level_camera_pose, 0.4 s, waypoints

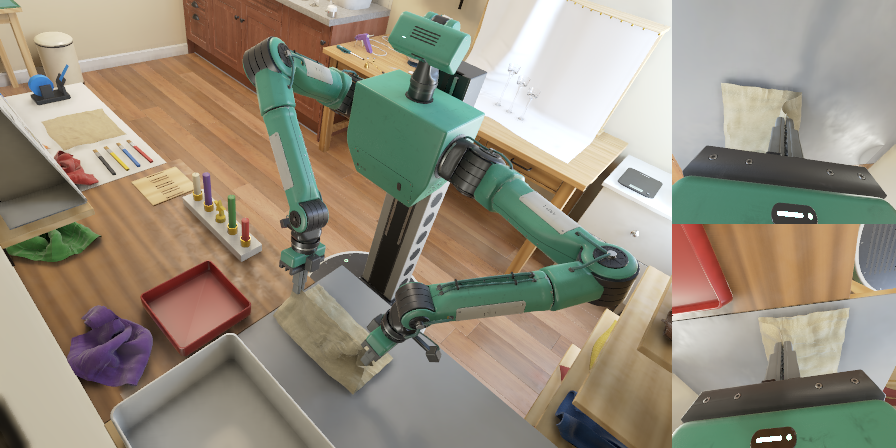R 24 839 665, -2 97 -25, 70 19 69, 2. L 194 839 482, -26 96 -3, -69 -21 -69, 2. Base. Camera 1727, 10 67 74, 99 -14 0
R506710416498597475570519569002 L548710370474596497431479431002 B500500500

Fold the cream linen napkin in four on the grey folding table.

R513715423492595469568528567000 L556715377468594492433471432000
